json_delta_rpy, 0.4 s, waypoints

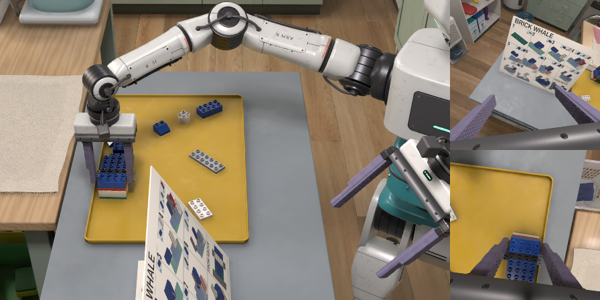R 387 -690 60, -1 0 -100, 47 -88 0, 72. L 541 -53 323, 38 -53 -76, -51 -81 30, 128. Base. Camera 1401 172 1185, -68 -38 -62, -49 87 1

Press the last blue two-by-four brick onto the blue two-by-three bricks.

{"right": {"position": {"x": -2.1, "y": 0.1, "z": 14.3}, "rotation": {"roll": 0.0, "pitch": -0.1, "yaw": -0.1}, "grip": 0.54}, "left": {"position": {"x": 0.1, "y": 0.1, "z": -0.2}}, "base": {"forward": 0.1, "left": 0.0, "turn_left": 0.0}}
